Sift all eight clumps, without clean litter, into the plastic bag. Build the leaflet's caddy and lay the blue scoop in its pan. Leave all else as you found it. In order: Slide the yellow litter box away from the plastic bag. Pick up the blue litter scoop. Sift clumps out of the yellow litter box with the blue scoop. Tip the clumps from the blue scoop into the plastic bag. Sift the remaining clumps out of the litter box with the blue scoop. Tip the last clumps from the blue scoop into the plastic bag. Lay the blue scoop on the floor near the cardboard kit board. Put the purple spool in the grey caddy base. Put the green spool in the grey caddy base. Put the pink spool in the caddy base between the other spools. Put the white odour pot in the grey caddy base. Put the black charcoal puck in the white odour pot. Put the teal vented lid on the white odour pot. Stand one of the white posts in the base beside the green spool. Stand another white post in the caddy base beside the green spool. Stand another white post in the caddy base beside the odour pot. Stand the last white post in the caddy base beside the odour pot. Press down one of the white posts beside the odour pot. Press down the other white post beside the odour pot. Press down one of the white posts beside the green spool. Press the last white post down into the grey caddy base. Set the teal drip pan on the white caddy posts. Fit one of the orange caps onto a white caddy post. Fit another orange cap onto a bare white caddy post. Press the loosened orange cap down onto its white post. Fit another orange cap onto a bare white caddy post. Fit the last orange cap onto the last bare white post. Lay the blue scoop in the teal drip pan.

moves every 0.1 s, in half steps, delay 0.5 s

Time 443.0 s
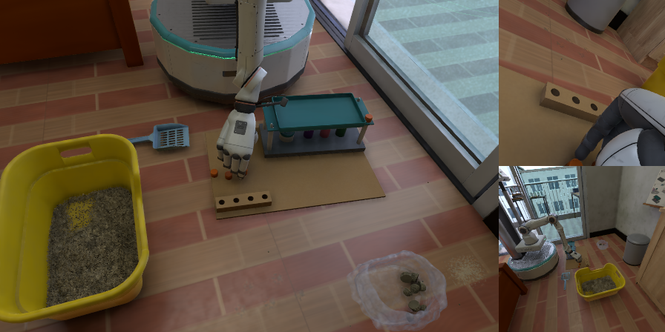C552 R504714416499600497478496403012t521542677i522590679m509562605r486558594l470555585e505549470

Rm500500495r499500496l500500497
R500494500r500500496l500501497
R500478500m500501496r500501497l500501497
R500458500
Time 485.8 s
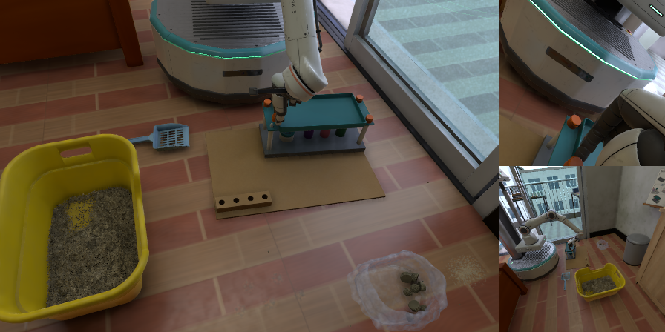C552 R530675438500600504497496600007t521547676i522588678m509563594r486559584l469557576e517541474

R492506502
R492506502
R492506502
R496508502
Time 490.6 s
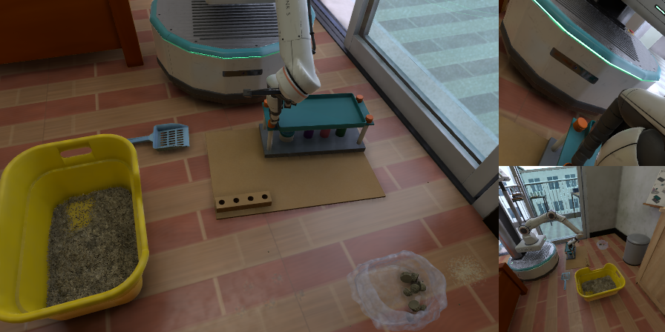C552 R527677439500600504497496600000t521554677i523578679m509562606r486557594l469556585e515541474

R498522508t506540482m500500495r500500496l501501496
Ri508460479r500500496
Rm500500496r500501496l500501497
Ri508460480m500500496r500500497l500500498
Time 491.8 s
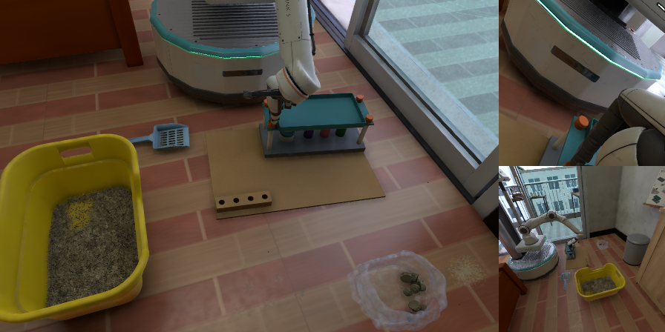C552 R527678439500600504497496600000t521558675i524576678m509561599r486557588l470556578e515542473

R500484500t500507500i500497500l501500502
R500474500l501500502
R500480500l500500502
hold
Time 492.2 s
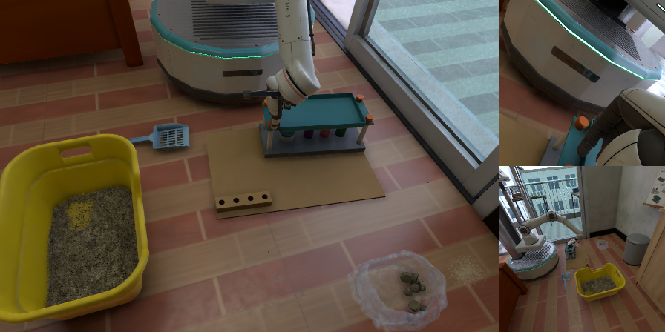C552 R527678439500600504497496600025t522534676i521598677m509562605r486557592l469556581e515542473

hold
hold
hold
Rt499495501i500508502m499500506
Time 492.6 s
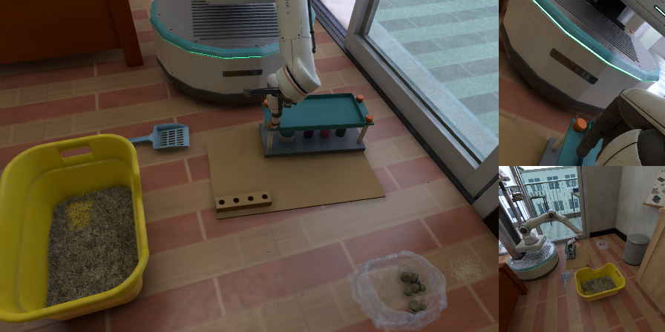C552 R527676439500600504497496600022t522536677i521596678m509561605r486557594l470556583e515540474

Rt499479503i502524503m498502527
Rt499462502i506539502m497531559
Rt500458498i507537498m498577564
Rt501467496i509528496m501574543
Ri507515496m503554513
Rm503524500
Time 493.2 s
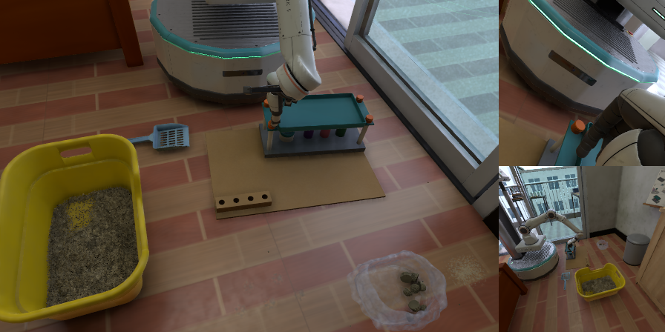C552 R527675439500600504497496600025t521535677i522600679m509561609r486557594l469556584e515539474

hold
hold
Rm500501500
R496494502500502500500t500510501i501499499m500494500
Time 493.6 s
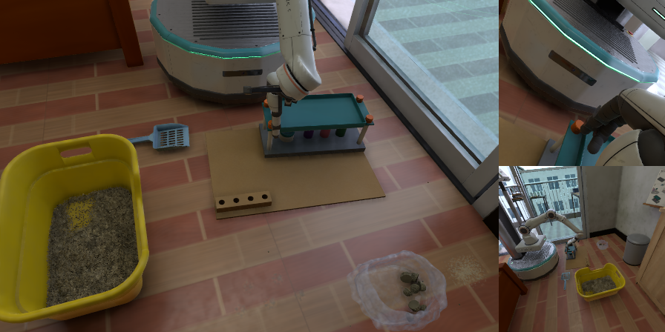C552 R527675439500600504497496600130t521488676i531645678m507633679r486557594l469556584e515539474

R492486502500506500500t500516501i501493499m500488500
R480488501498514500500t500515501m500488500
R466500502500526500500t500512500m500488500
R456510504500534500500t500513500i500495499m500488500
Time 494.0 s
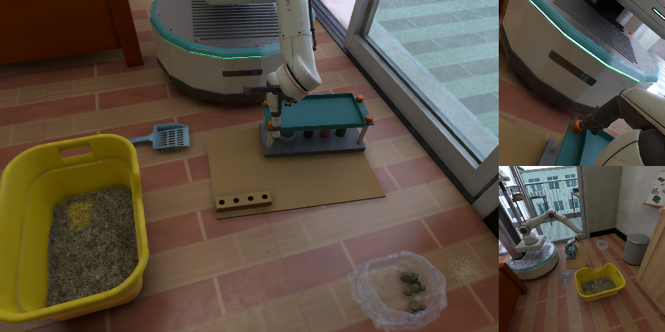C552 R527675439500600504497496600137t522484675i533643679m509649678r486557594l469556584e515539474

R454512504500536500500t499513500i500489500m500488500
R452510502500536500500t499513500i500488500m500488500
R452512504500536502500t500511500i500488500m500488500
R452512504500536502500t500509500i500488500m500488500
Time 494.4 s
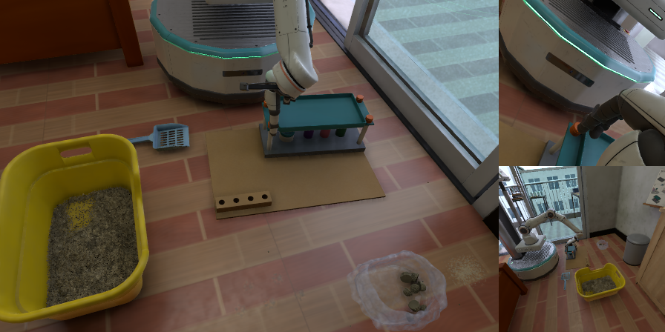C552 R524673439500600504505496600115t522500677i534635679m509637678r486557594l469556584e511537474

R452512504500538500500t500509500i500488500m500488500
R452510502498536500500t500508500i500488500m500488500
R450512504500536500500t500508500i500488500m500488500
R452512504500536502500t500509500i500488500m500489500
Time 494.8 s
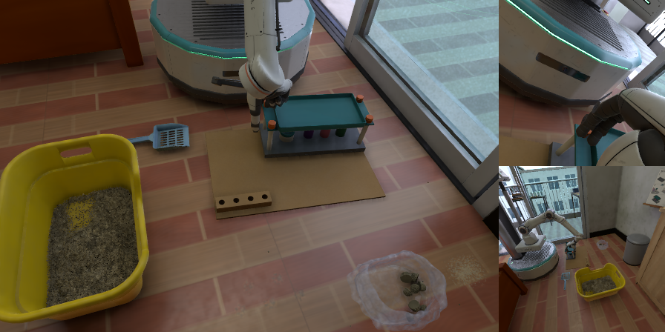C552 R515676440501600504529496596090t521514677i534625678m509624678r486557594l469556584e503537473

R454512504500536502500t500508500i500495500m500495500
R452512504498536502500t500502500i500494500m500496500
R450512504498536500500t500503500i500497500
R450512504500536500500t501507499i499495499m500495499r500500499l501500499
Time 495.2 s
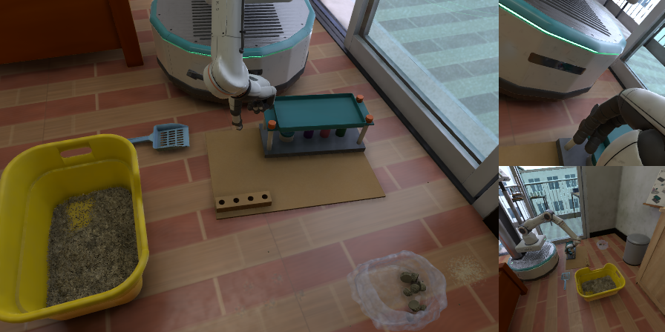C552 R503679440501600504557496582060t521526677i534609678m509607678r486557594l469556584e489536473

R452512504500536500500t500501500i500499500m500499500r499500500l501500500
R454512504500536502500t500501500
R454512504500538502500t500498500
R452512504498536502500m500501500
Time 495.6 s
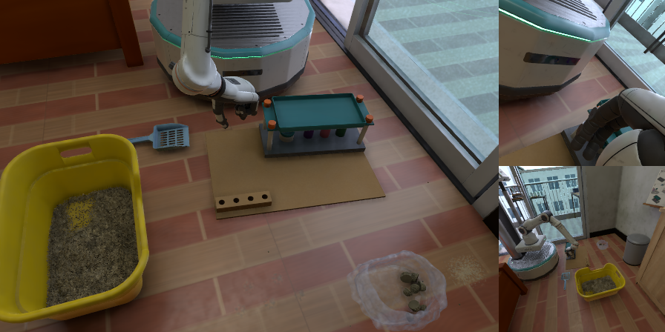C552 R492682441502600503577497563044t521533677i534599678m509598678r486557594l469556584e478536474

R452512504498536502500
R452510504500536502500r501500500
R452512502500536502500
R454512502498536502500
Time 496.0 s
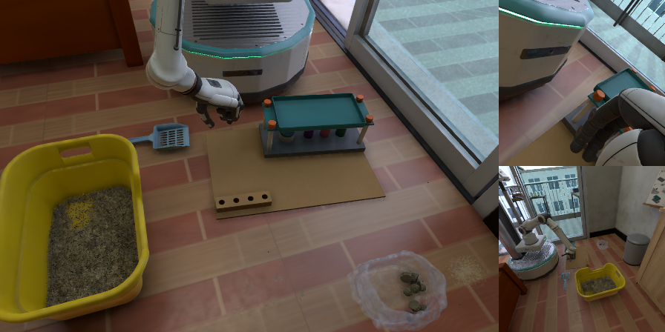C552 R483685442502600503591497542039t522536676i534597678m509596678r486557594l470556584e470536476

R454512504498536502500
R452510504500536502500
R452512504500536502500
R454512502498536502500
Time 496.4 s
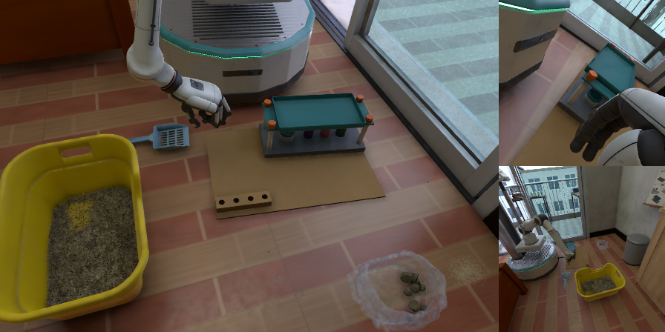C552 R471688442502600502599498512040t522536676i534597678m509597678r486557594l470556584e458537481

R454512502498536502500
R452510502500536502500
R452510504500536502500
R454512504498536502500
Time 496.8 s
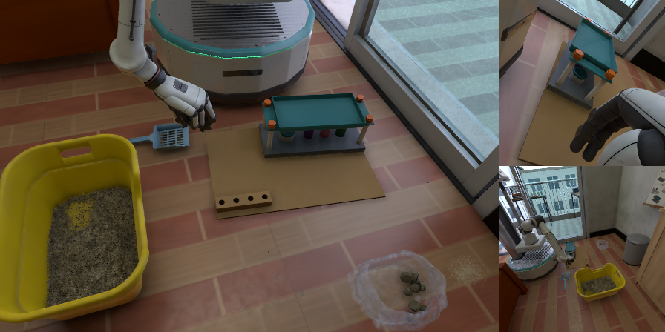C552 R461691443502600502599498487040t522536676i534597678m509597678r486557594l470556584e452537484

R454512504498536502500
R452512502500536502500
R452512502500536502500
R454512504500536502500
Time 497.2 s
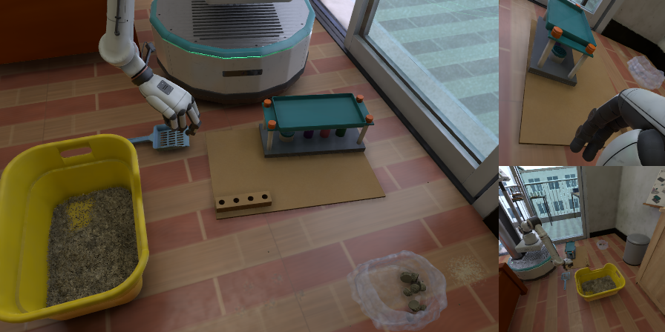C552 R449694443502600501590499457040t522536676i534597678m509597678r486557594l470556584e443538489

R452512504500538502500
R454512502500536502500
R452512502498536502500
R452510502498536504500
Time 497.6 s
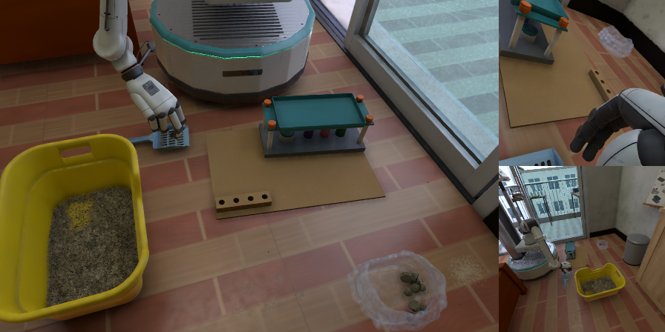C552 R440697444502600501577499436040t522536676i534597678m509597678r486557594l470556584e439539493

R452512504500536504500
R454512504500534502500
R456512502500534502500
R462508500500530502500
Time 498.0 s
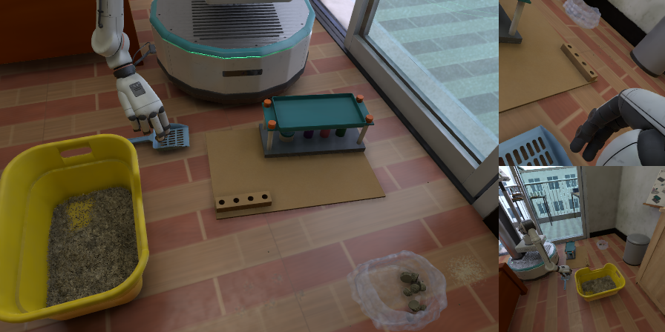C552 R428700445502600501553500415040t522536676i534597678m509597678r486557594l470556584e433541497

R474504501500520502500
R484502501500512504500
hold
hold
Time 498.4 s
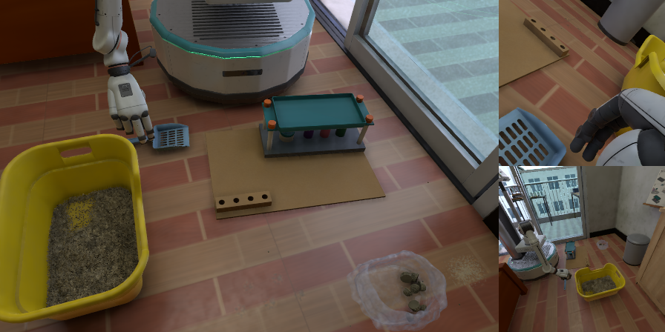C552 R419703446501600500532500405040t522536676i534597678m509597678r486557594l470556584e430542499

hold
hold
hold
R500496498
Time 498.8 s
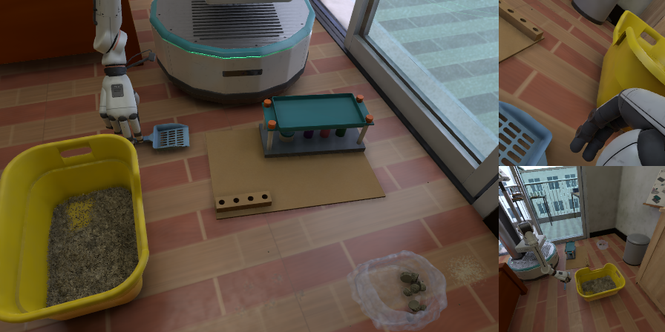C552 R413705446500600500515500401040t522536676i534597678m509597678r486557594l470556584e429543500

hold
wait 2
R504512500
R508528500
R510540502
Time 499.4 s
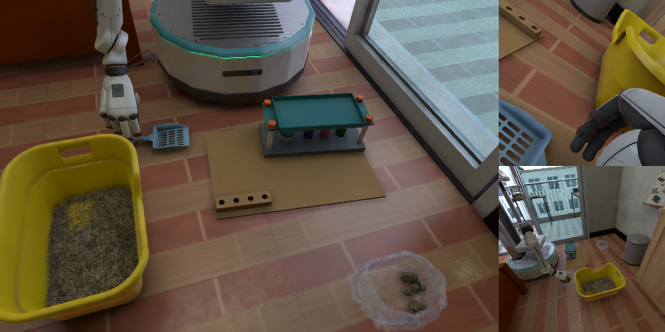C552 R413704446500600500515500401040t522536676i534597678m509597678r486557594l470556584e429543500

R506542500498502500500
R504538500
R502530500
R500514500
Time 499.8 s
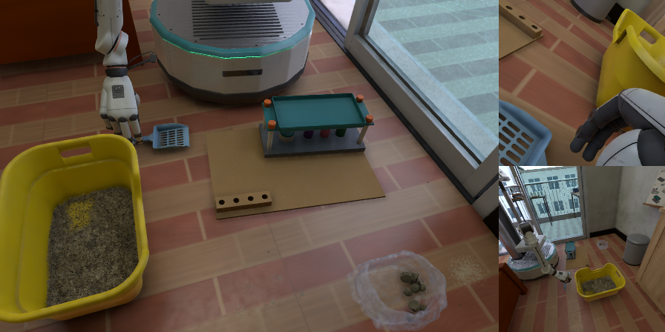C552 R414707446500600501515501401040t522536676i534597678m509597678r486557594l470556584e429545499

hold
hold
R500500500t500504500i500494500m500495500
R500498500t500510500i500489500m500489500
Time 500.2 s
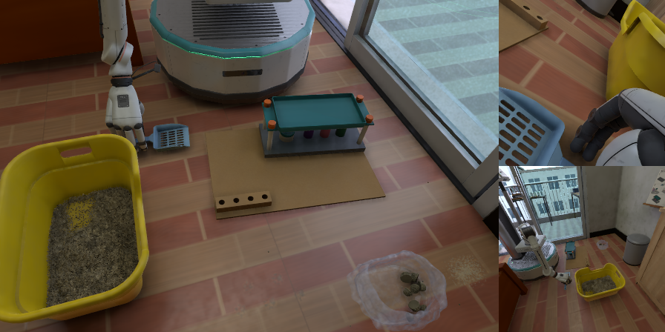C552 R415715446500600500514500401040t522536676i534597678m509597678r486557594l470556584e428552498

Rt500511500i500487500m500488500
Rt500510501i500493500m500490500
Rt500508501i500494500
Rt500504498i499497498m500497498r500500499l500500499
Rt500511495i498494497m499494496r500500496l500500496
Rt501516493i498493497m499491495l501500496
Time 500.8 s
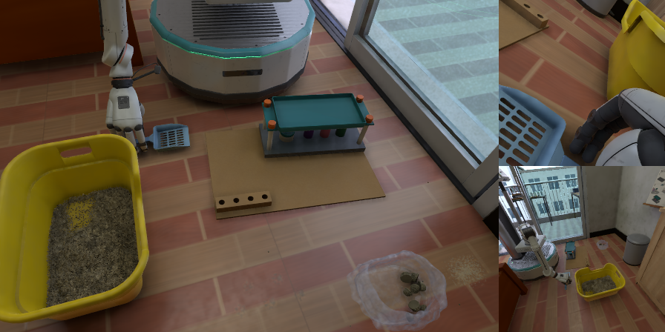C552 R415716446500600500515500401032t522539676i534592678m509592678r486557594l470556584e428553498

Rt501517494r500500496l501501496
R500494500t501518495i499492498m500491497r500500496l501501496
R500480500r500500496
R500462500r499500496l500501497
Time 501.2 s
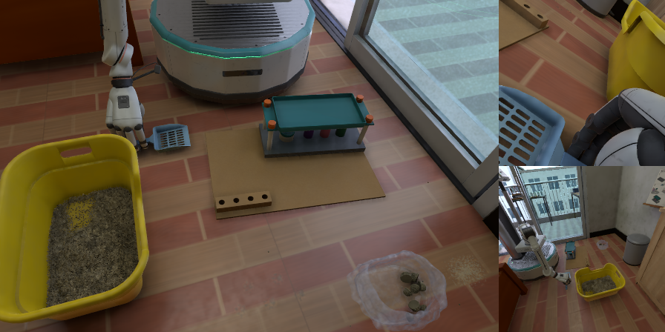C552 R415715446500600500515500401019t522545678i534584678m509586679r486557594l470556584e428553498

R500434500i499491497r499501496l500501497
R500410500
R500398500r500501496l500501497
R502396500
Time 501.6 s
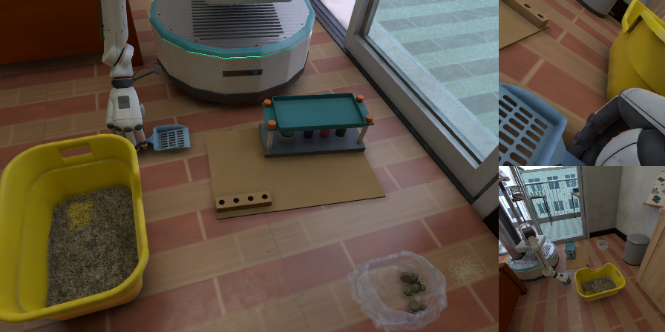C552 R415716446500600500515500401017t522546676i533584677m509585677r486557589l470557579e428553498

R502392500
R502392500r500502498l500501499
R512394501
R528406503
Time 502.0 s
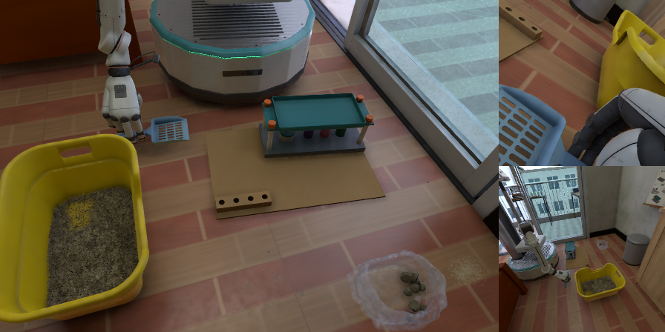C552 R415702446499600499514499401017t522546676i534583678m509585678r486557584l470558575e430541500

R562440505i498492498r499502499
R592474506
R606496507502500500500
R608498507
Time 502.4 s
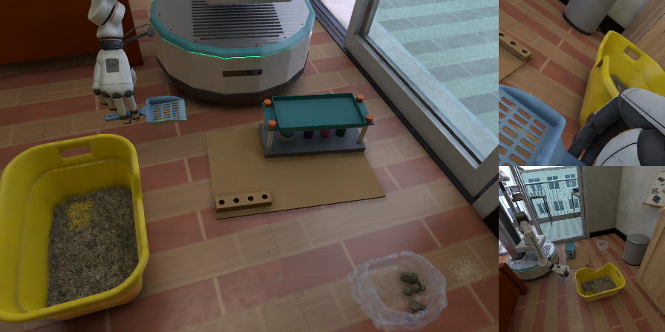C552 R415680446499600499514499401017t522546676i534583678m509585678r486558581l469559573e437521506

R608500509502500500500
R606502509
R608502507
R604500507500502498500
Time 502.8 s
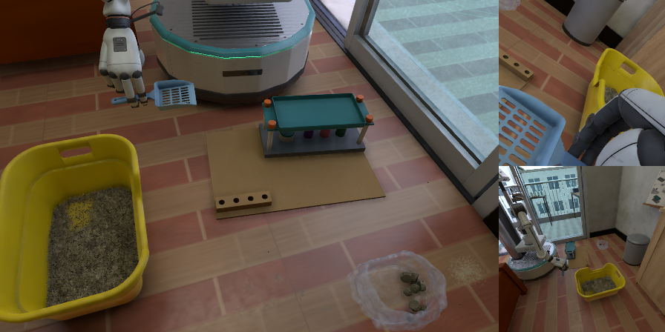C552 R427666447499600499514499401017t522546676i534583678m509585678r486560580l469560572e448508509

R604500507
R604502507
R604502509500500500500
R604500507
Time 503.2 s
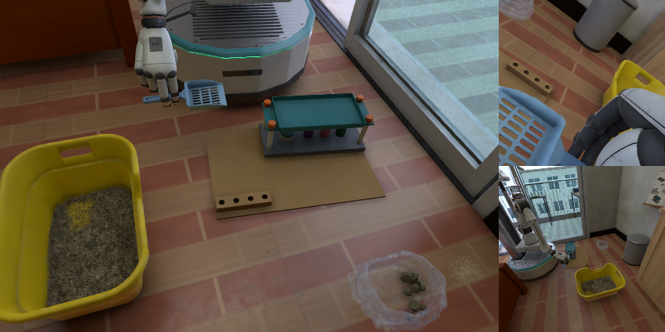C552 R453667448498600501514501401017t522546676i533583678m509585678r486560579l469560572e463503505

R604500507
R606500507500502498500
R606500507
R602500507
